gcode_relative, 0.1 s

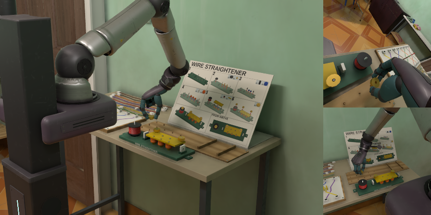R 512 153 72, 1 0 -100, -59 81 0, 19, tips 15 29 124, 24 62 125, 6 62 126, -10 43 56, -22 42 51. Base. Camera -634 -1068 632, 67 68 -30, 71 -70 0

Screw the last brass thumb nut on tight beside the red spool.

G91 G1 X-9.2 Y1.4 Z2.2 A0.0 B0.1 C11.0 S3.9
